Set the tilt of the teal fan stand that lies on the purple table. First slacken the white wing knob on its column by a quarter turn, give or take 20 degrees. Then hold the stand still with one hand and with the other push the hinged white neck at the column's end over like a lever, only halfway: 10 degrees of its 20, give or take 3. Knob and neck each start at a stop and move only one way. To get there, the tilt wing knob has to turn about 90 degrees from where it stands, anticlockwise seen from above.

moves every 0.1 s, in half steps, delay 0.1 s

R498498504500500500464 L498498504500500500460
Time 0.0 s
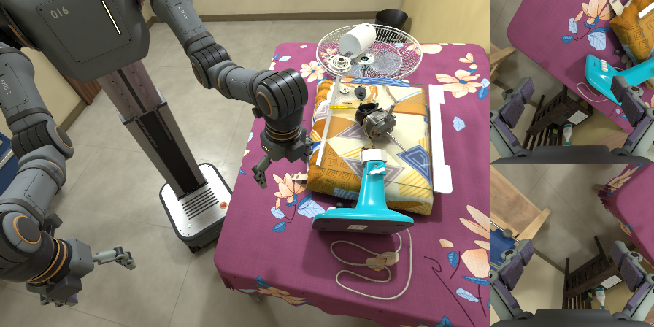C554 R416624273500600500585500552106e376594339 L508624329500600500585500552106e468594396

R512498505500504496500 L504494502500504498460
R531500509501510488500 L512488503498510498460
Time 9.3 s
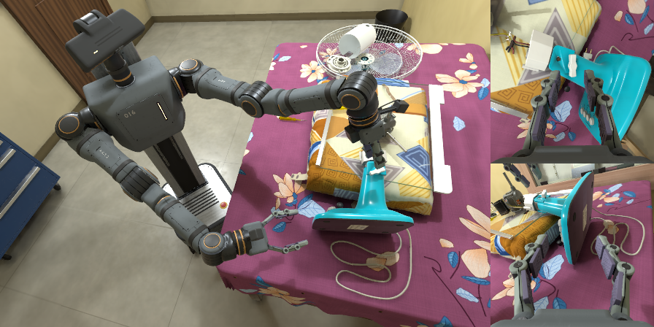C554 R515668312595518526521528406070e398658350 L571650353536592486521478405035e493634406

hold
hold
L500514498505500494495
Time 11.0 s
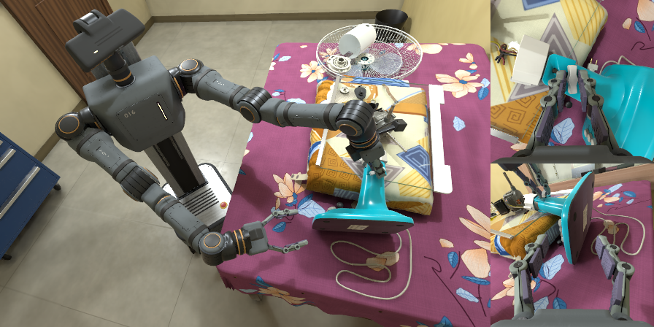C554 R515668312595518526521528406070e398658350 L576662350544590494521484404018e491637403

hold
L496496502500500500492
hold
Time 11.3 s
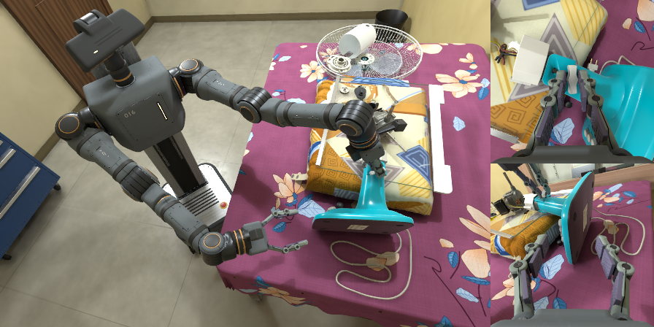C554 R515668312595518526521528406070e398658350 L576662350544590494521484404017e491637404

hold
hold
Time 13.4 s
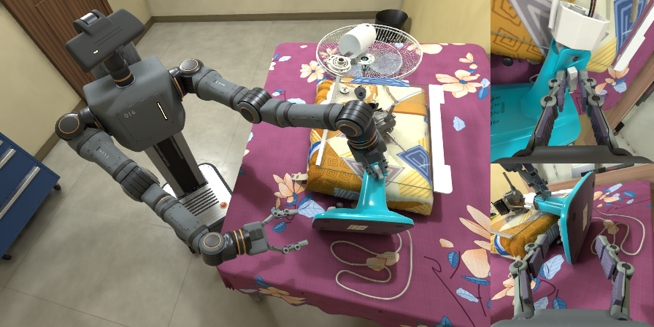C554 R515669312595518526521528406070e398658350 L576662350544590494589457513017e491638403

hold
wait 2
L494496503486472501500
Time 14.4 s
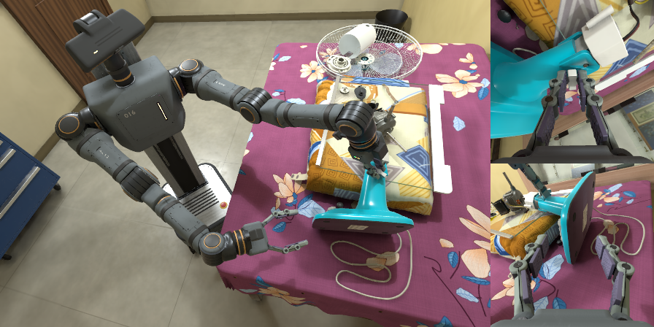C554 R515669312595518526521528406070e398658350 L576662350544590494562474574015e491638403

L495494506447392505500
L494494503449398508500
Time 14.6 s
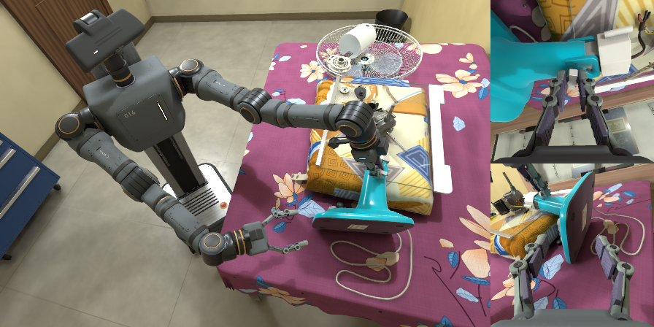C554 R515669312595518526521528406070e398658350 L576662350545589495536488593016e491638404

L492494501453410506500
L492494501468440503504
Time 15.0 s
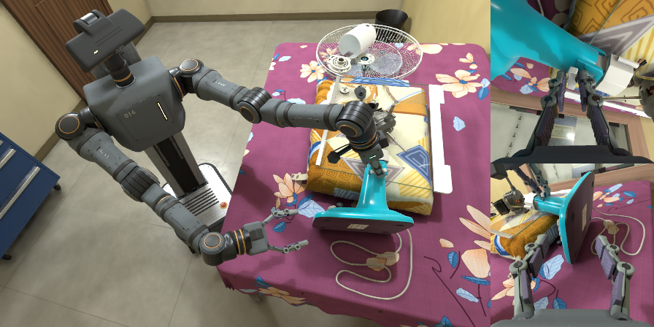C554 R515668312595518526521528406070e398658350 L576662350544589495489511599017e491637403

hold
hold
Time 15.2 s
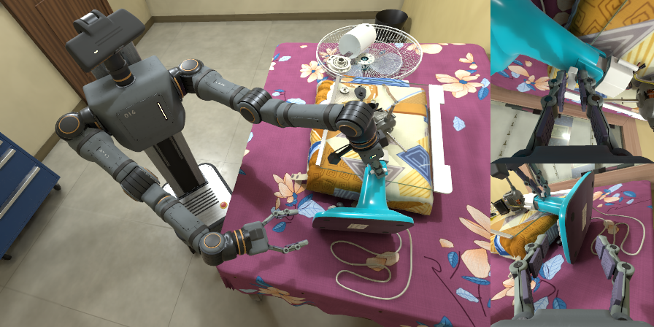C554 R515669312595518526521528406070e398658350 L576662351544589495487512598017e491638403

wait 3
L494494501498500500511
hold
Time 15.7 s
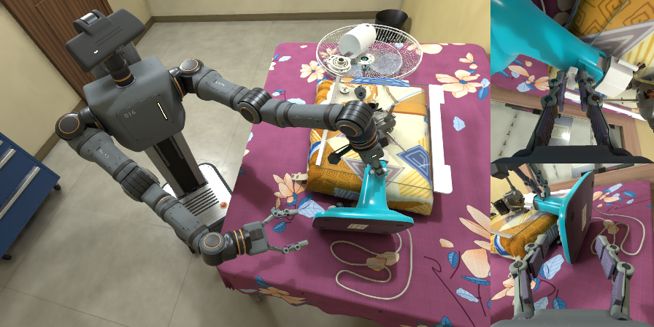C554 R515669312595518526521528406070e398658350 L576662351544589495487512598017e491638403

hold
hold
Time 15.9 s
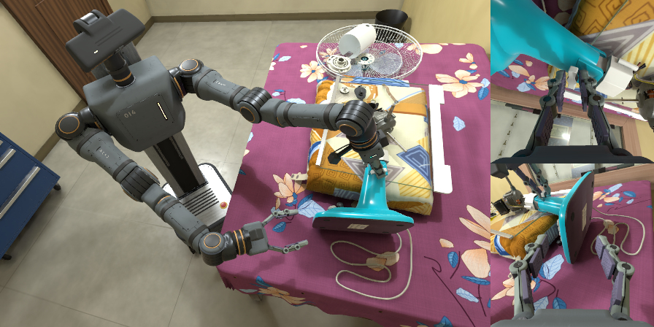C554 R515669312595518526521528406070e398658350 L576662350544590495487513598019e491638403

L494498503500500500512
L489484509498498502500
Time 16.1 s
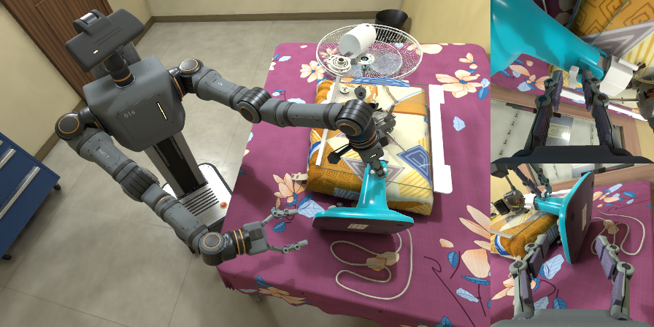C554 R515668312595518526521528406070e398658350 L576661350544589494487513598028e491638403

L482468517495492506540
L483458531485474515540
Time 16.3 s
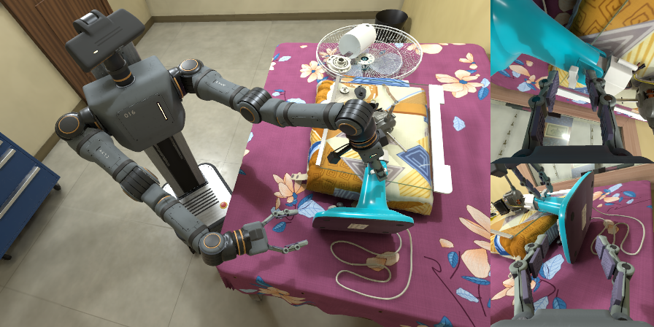C554 R515669312595518526521528406070e398658350 L575660351544590494486513598041e491638403

L486460541474456524540
L493472552465442531539
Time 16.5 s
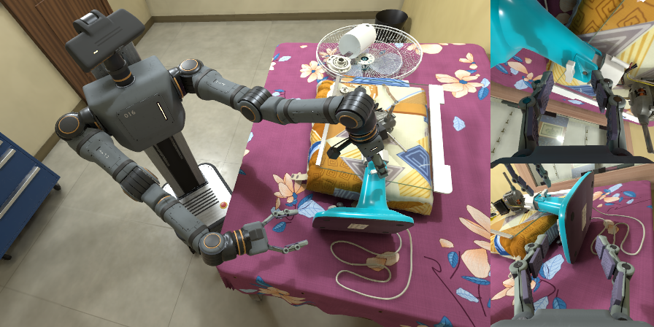C554 R515668312595518526521528406070e398658350 L574657353541591493479517596063e492637404

L501482556461436535500
L507494559461436537500
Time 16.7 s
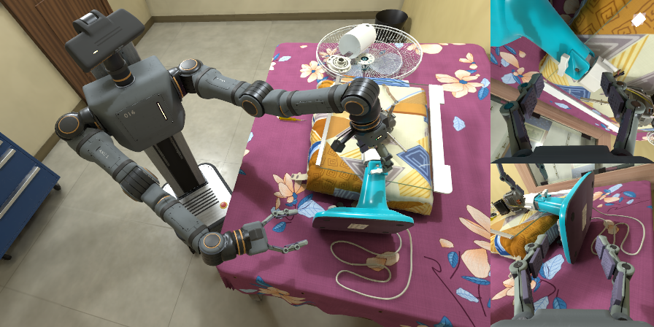C554 R515668312595517526521528406070e398658350 L574655357534594490461524589089e494634406

L511500559461436537500
L511510557461436537500
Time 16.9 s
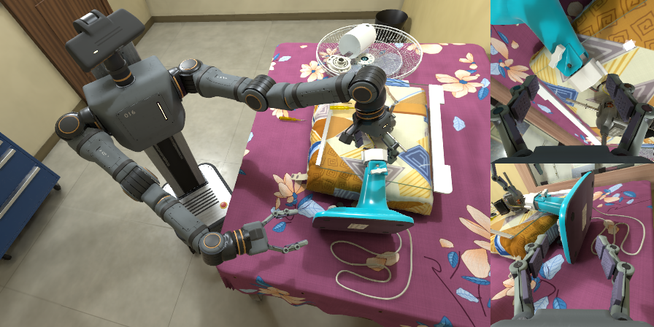C554 R515668312595518526521528406070e398658350 L575654362526595485442528576095e496632410

L513514553461436535500
L514524545461438535500
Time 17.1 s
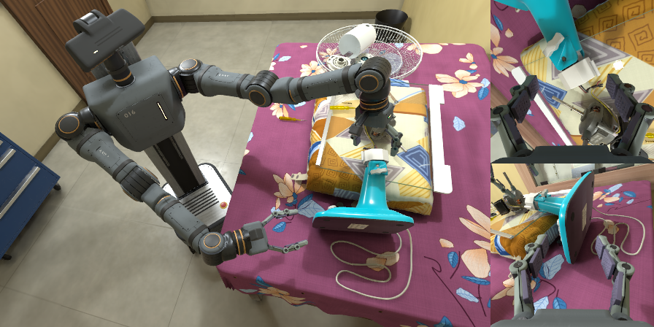C554 R515668312595518526521528406070e398658350 L577655366520596478426529561095e498631414

L515530535463442533500
L512534521467448529500
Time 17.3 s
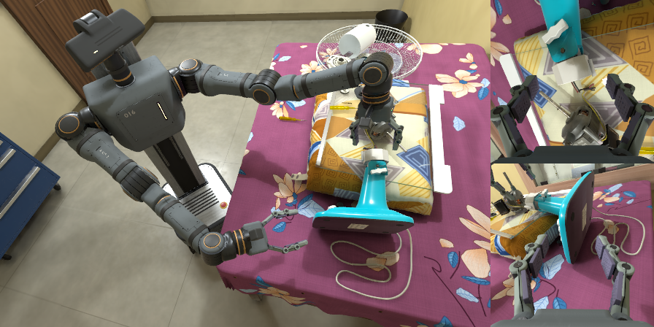C554 R515668312595518526521528406070e398658350 L578657370515594470414527543095e501633419

L507532509474458524500
L502520502483472515500
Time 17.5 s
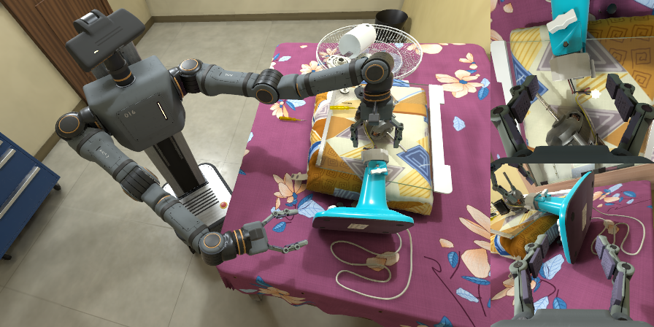C554 R515668312595518526521528406070e398658350 L580661371512592463406522527095e503636422

L496508500491486507500
hold
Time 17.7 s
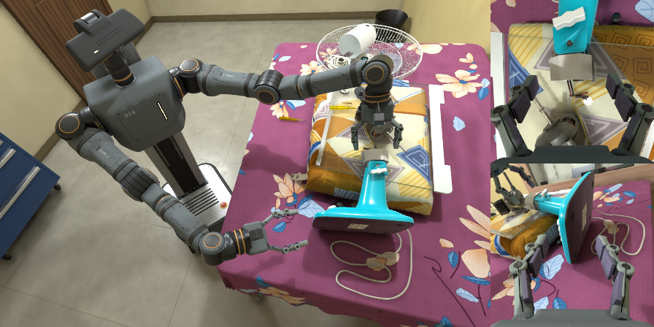C554 R515669312595518526521528406070e398658350 L580663371511591460403519518095e503638424

hold
hold
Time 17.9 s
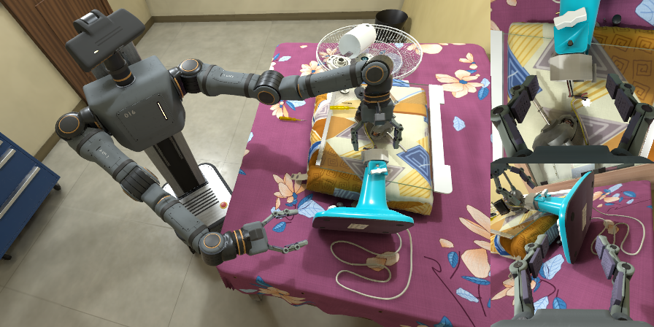C554 R515668312595518526521528406070e398658350 L580663371511591459403519517095e504639424

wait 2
L492496503
L488496503
hold
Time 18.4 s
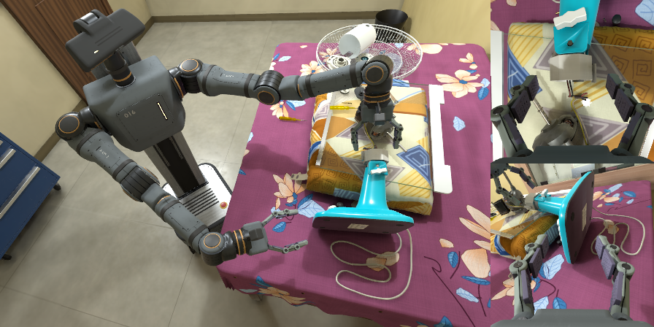C554 R515669312595518526521528406070e398658350 L580663371511591459403519517095e504639424

hold
hold
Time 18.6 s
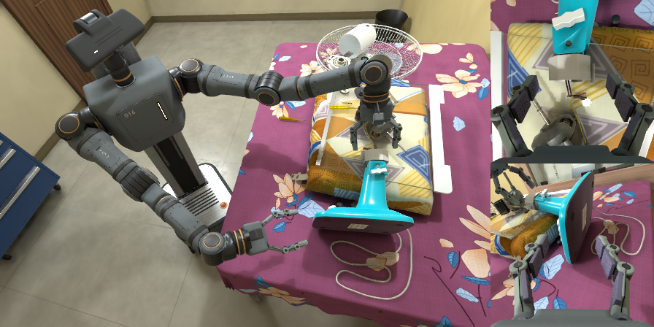C554 R515668312595518526521528406070e398658350 L580662371511591460403519517095e504641425

hold
L496508498500500500491
L499520492
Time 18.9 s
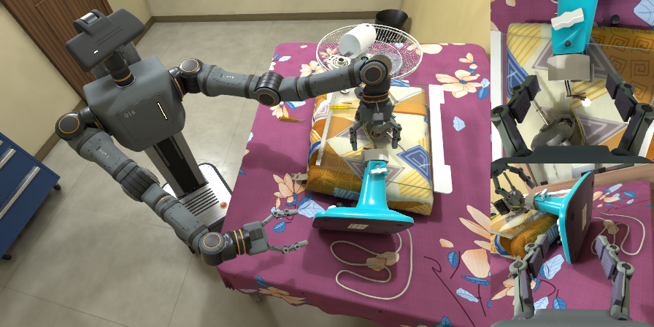C554 R515668312595518526521528406070e398658350 L580662371511591459403519517095e504641425

L501536484
L502544480498502500500
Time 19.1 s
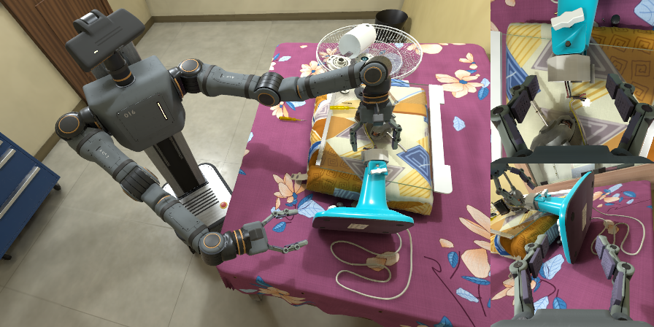C554 R515668312595518526521528406070e398658350 L580664371511591459403519517095e504641425

L500540482
L499528488
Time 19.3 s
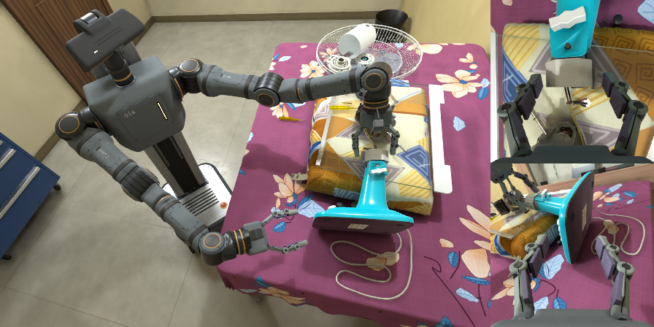C554 R515668312595518526521528406070e398658350 L580667370510591460403518517086e503641424

hold
L496504500
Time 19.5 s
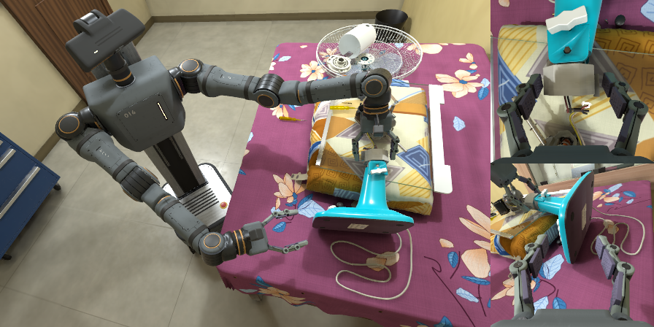C554 R515669312595518526521528406070e398658350 L581671367510591459403519518086e503641423

hold
L494498501500500500460
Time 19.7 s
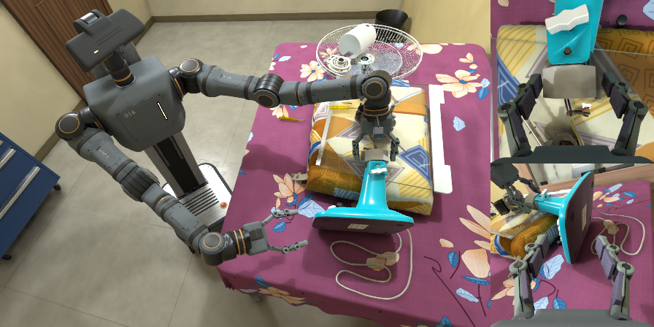C554 R515668312595518526521528406070e398658350 L581672367510591459403519518086e503641423

L494498501500500500460
L494496501500500500460
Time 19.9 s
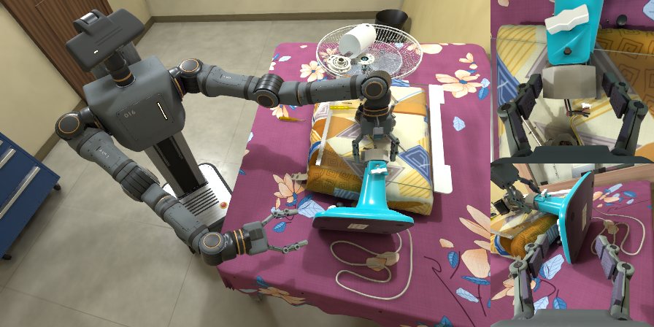C554 R515668312595518526521528406070e398658350 L581672367510591459403519518086e503641423

hold
L494496501500500500460
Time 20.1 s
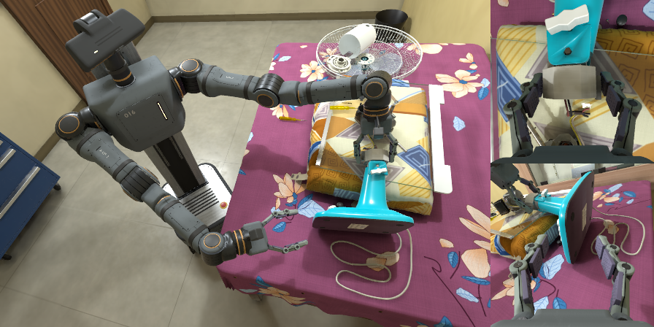C554 R515668312595518526521528406070e398658350 L581672367510591459403519518074e503641423

L494496501500500500490
L494498501500500500490
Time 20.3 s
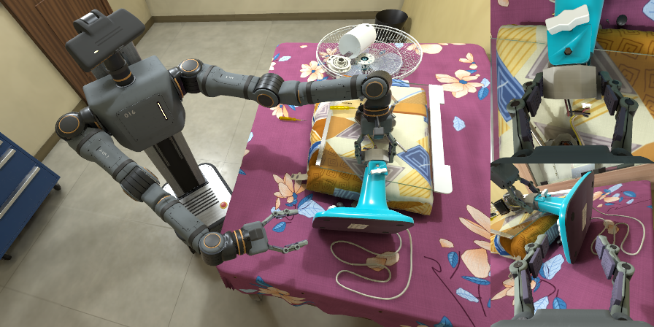C554 R515668312595518526521528406070e398658350 L581672367510591459403518518074e503640423

L492498503500500500490
hold
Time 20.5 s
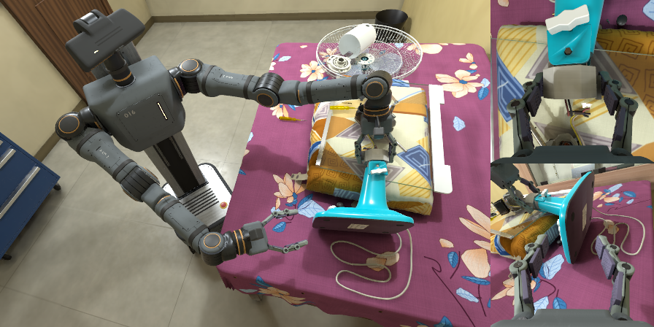C554 R515668312595518526521528406070e398658350 L581672367510591459403518518074e503640423

hold
hold
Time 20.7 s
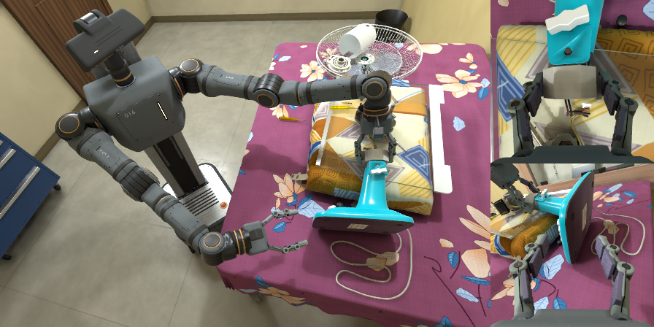C554 R515668312595518526521528406070e398658350 L581672367510591459403519518074e503641423

hold
L494498501
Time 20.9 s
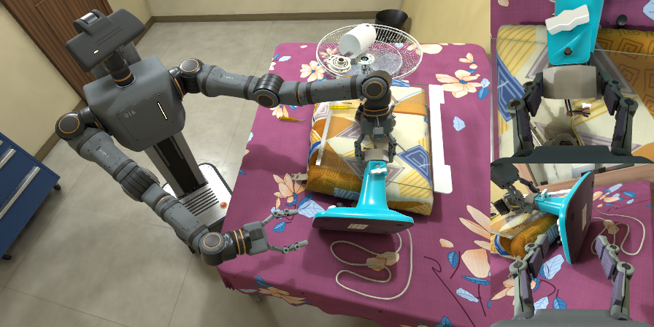C554 R515668312595518526521528406070e398658350 L581672367510591459403519518074e503641423

hold
hold
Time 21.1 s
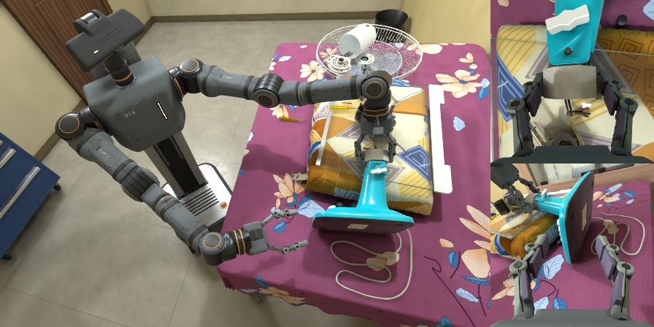C554 R515668312595518526521528406070e398658350 L581672367510591459403519518074e503641423

hold
R499496508 L488498501
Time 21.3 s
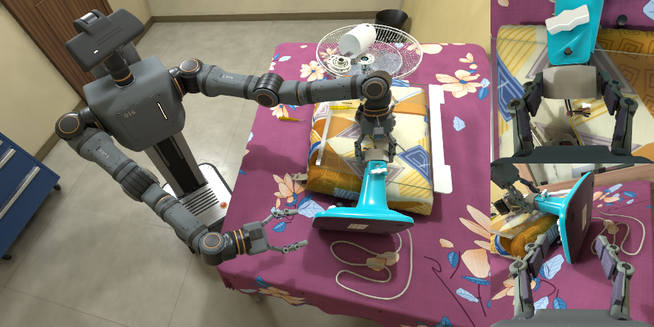C554 R515668312595518526521528406070e398658350 L581672367510591459403519518074e503640423

R507496511500502500500 L484496499
R517496516500504500500 L476496496
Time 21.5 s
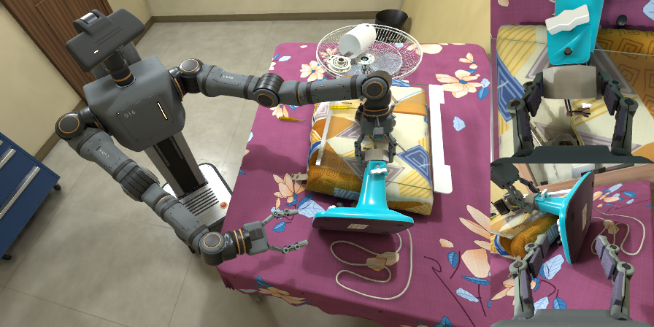C554 R515668313595518526521528406070e398658350 L581672367510591459403518517074e503640423

R523496518498506500500 L468498493500502500500
R519494516498506500500 L463498491500504498500
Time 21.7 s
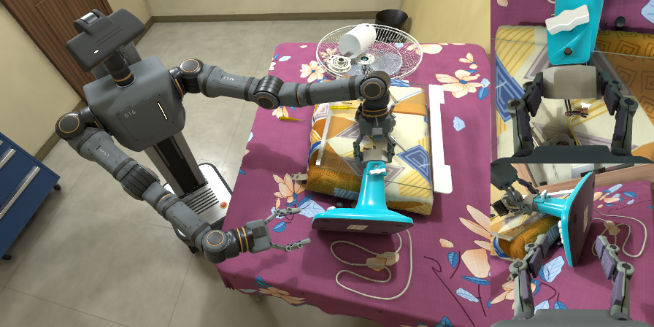C554 R518668314595518525520528406070e399657351 L580672367510591459403518517074e503643423

R511494513 L461496489498506498500
L465496491
